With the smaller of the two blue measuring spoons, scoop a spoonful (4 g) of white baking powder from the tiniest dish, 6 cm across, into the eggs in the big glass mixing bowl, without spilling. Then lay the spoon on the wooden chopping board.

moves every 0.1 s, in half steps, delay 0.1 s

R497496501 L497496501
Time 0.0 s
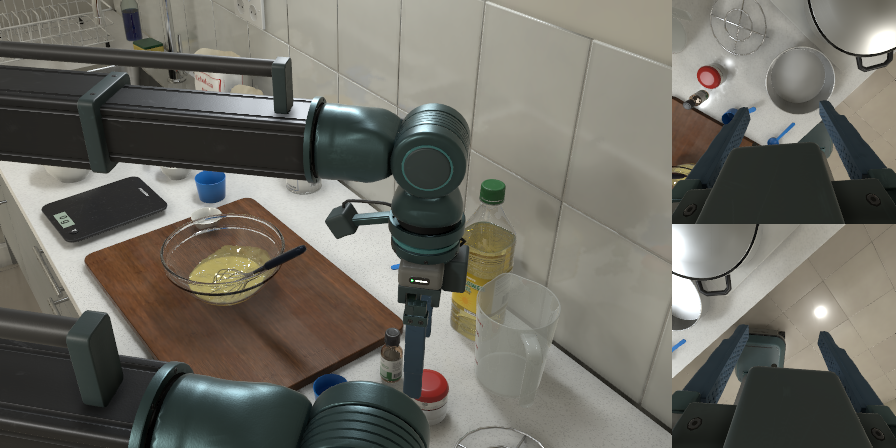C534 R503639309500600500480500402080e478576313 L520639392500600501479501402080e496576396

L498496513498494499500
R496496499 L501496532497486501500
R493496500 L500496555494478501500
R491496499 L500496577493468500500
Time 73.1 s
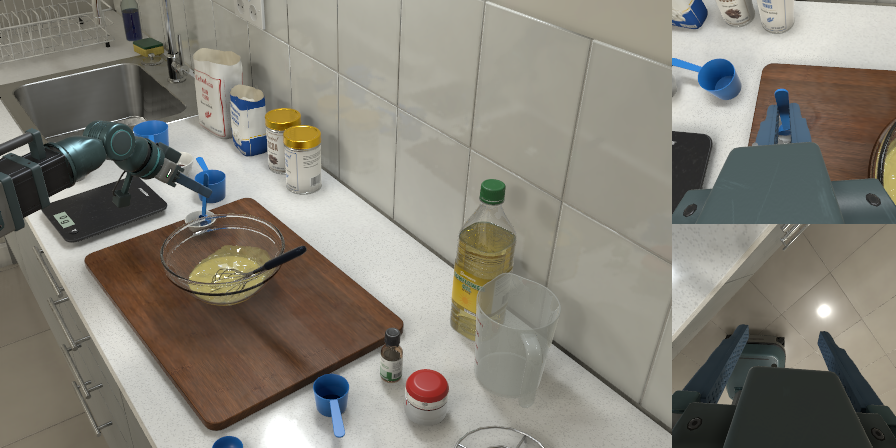C534 R486704305499600500477500403080e462641310 L436686557549571551572500431011e391641505

L493496488
L490496489
L488498492
L487498494
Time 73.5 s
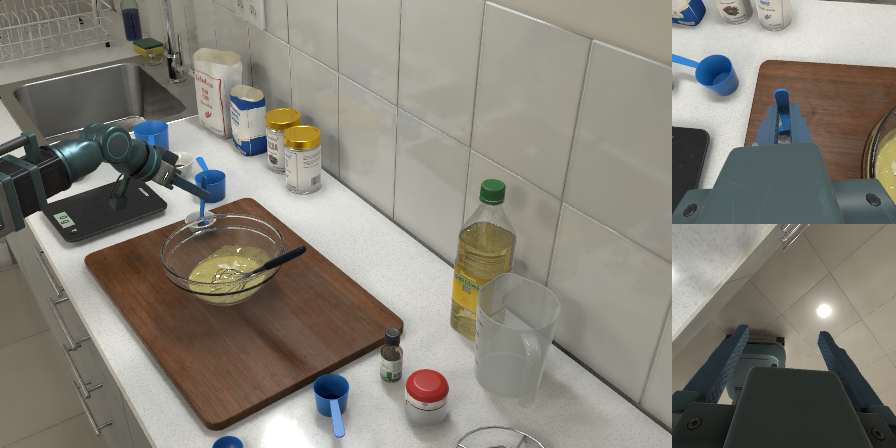C534 R486704305499600500477500403080e462641310 L435686554549571550572499431011e390641502

L488498500
L492496504
L499496509
L505498511
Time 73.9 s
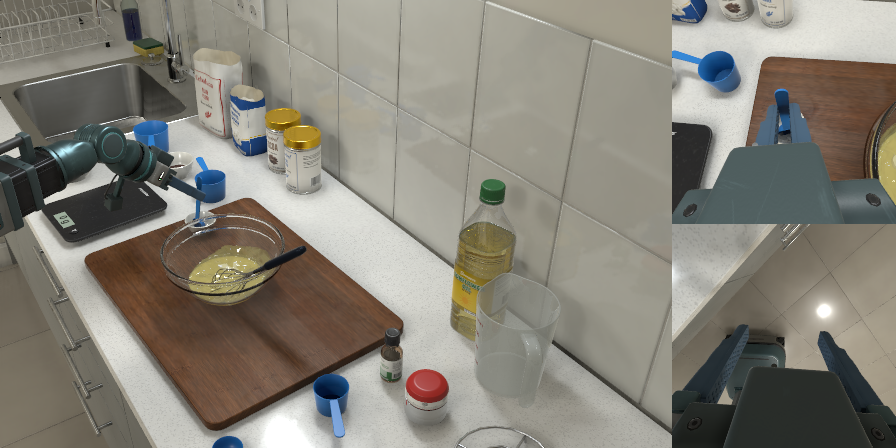C534 R486704305499600500477500403080e462641310 L433686554549571550572499431011e388641502

L507498512
L505496511
L502496508
L497496508
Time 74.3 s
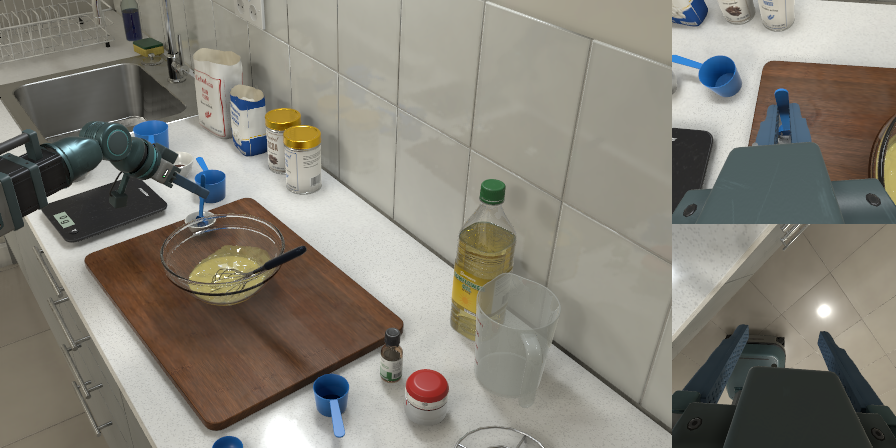C534 R486704305499600500477500403080e462641310 L435686557549571550572499431011e390641505

L491498506
L488498504
L487496501
L488496497
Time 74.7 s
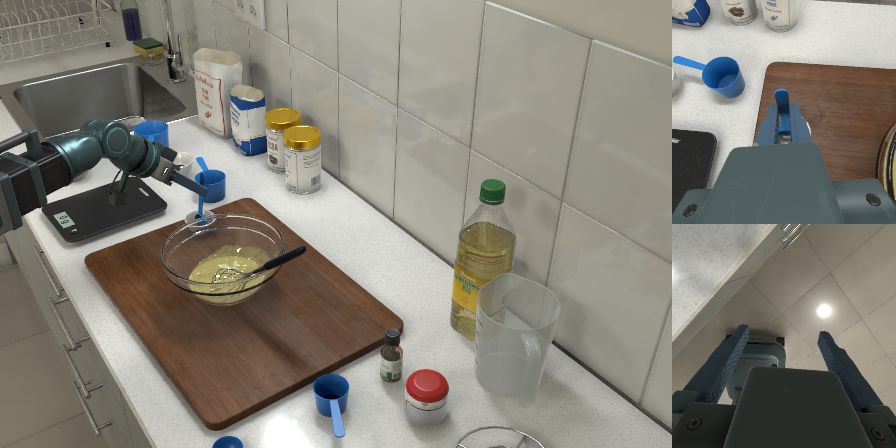C534 R486704305499600500477500403080e462641310 L433686558549571550572499431011e389641506

L489496491
L490498489
L493498488
L496496488
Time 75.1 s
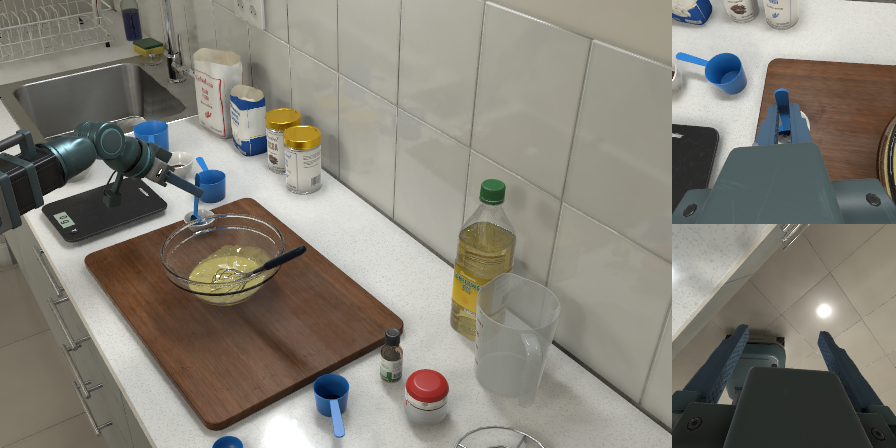C534 R486704305499600500477500403080e462641310 L431686557549571550572499431011e387641504

L497496486
L497494486501500498500
L493492488502500497500
L490490489504500498500
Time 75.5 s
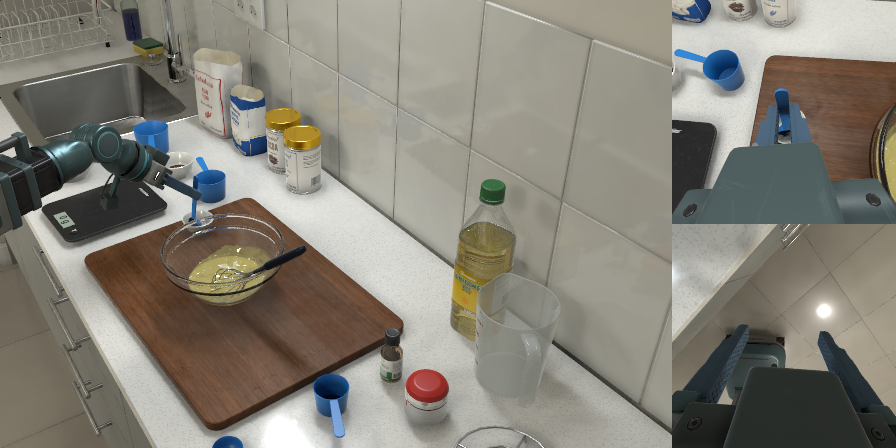C534 R486704305499600500477500403080e462641310 L431685554550570551572499431011e386641501

L489488491505500496500
L491488492503500495500
L489492498497500493500
L491496503492500490500
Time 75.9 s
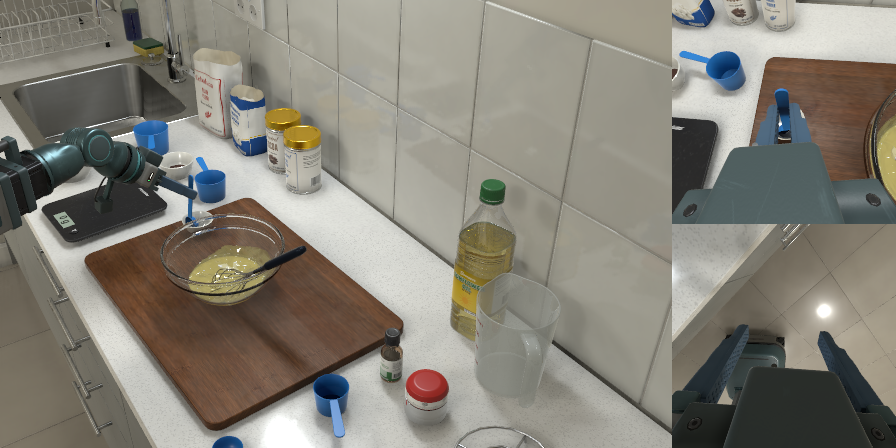C534 R486704305499600500477500403080e462641310 L429684552552568552572499431011e383641499

L488498507487500487500
L488500507481498485500
L489500510477498485500
L490502512477498485500
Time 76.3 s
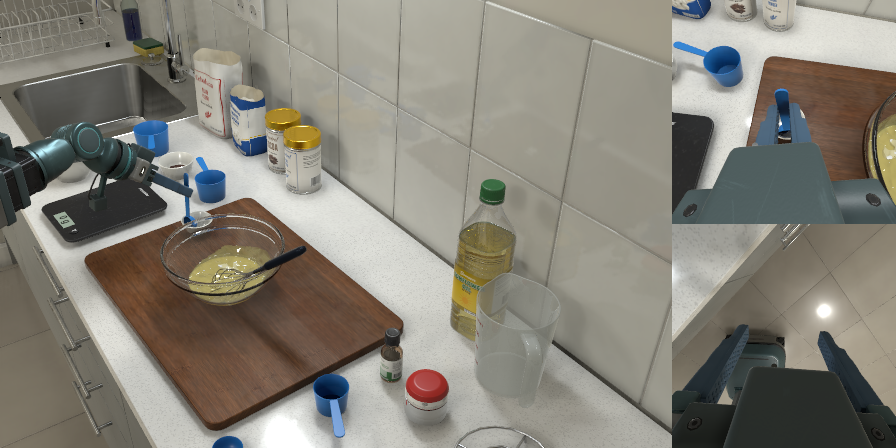C534 R486704305499600500477500403080e462641310 L427684554558568545572483432011e379641505

L488504514471496486500
L490504515468494486500
L492506516467494488500
L493508514465494491500
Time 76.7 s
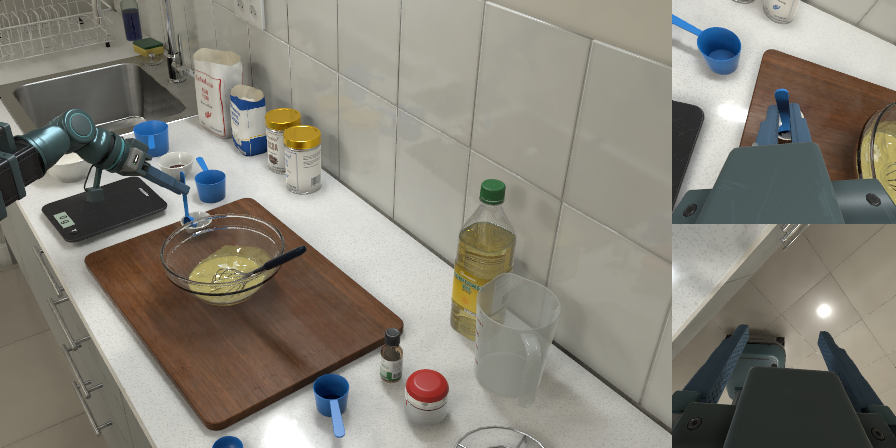C534 R486704305499600500477500403080e462641310 L426685557564570532571461441011e375641516

L493510514466494494500
L494510513466494497500
L495510511467492500500
L496512509465492503500
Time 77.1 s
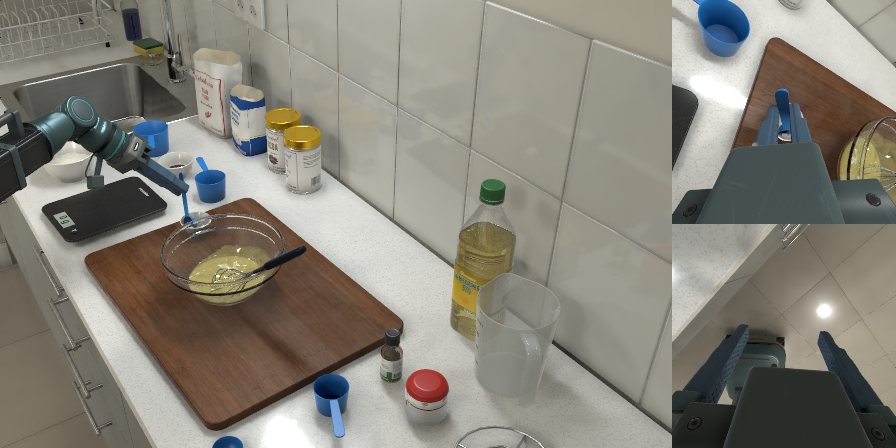C534 R486704305499600500477500403080e462641310 L425687560565574516572445457011e375641528

L496512509465492506500
L496512509467490507500
L496512509467490510500
L497512508468492512500
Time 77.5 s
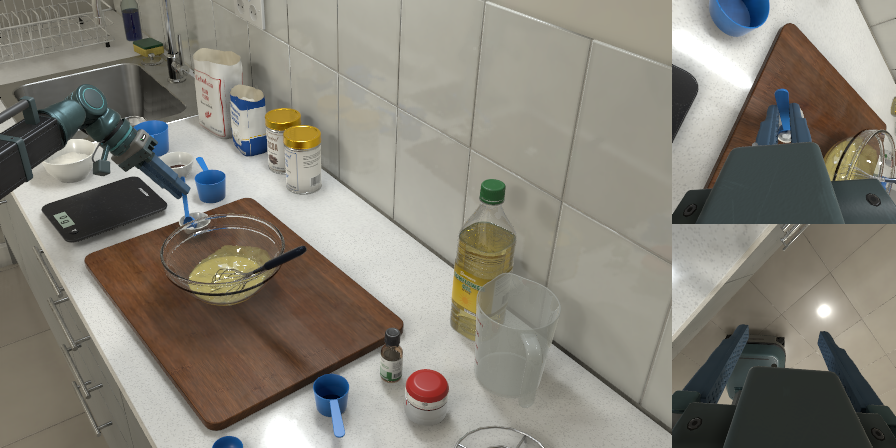C534 R486704305499600500477500403080e462641310 L424691562561579501577440478011e378641540

L498512506468492515500
L499512504470492516500
L499510502472494517500
L497508501474496518500
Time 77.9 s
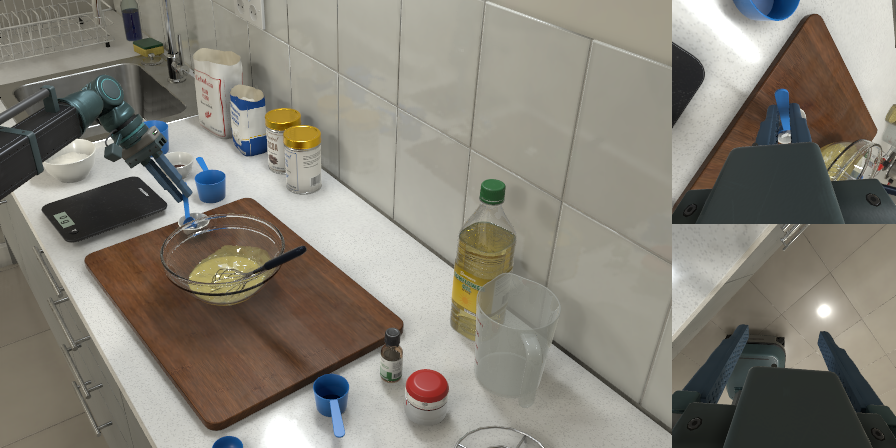C534 R486704305499600500477500403080e462641310 L424694564552584485584447497011e384641551

L497506501472496520500
L497504501474496521500
L498502499477496521500
L497498501481494518500
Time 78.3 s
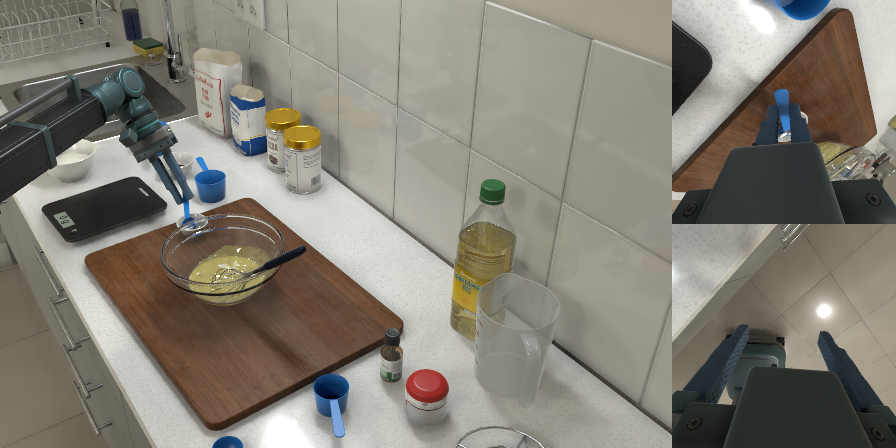C534 R486704305499600500477500403080e462641310 L424696564540587470592461509011e391641561

L494494501481490514500
L493492500482484512500
L489490498485480509500
L488488497484478506500
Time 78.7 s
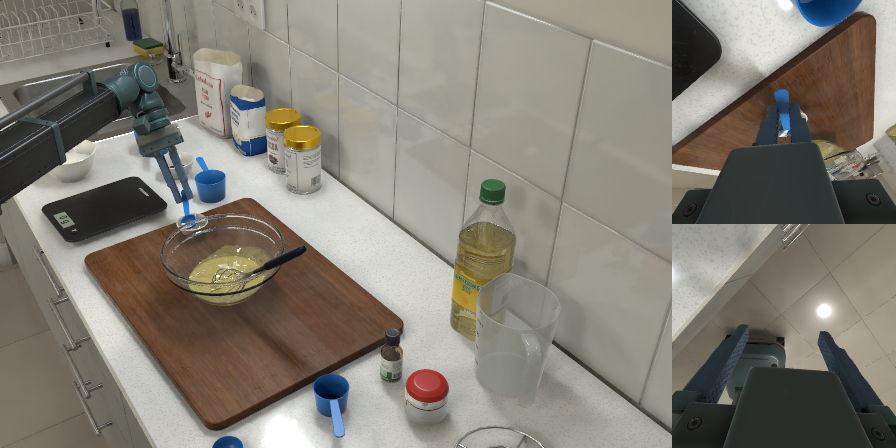C534 R486704305499600500477500403080e462641310 L423695565533586461594474523011e393641566

L484486495482474505500
L484484495481472507500
L486484493480472508500
L487484491478472507500
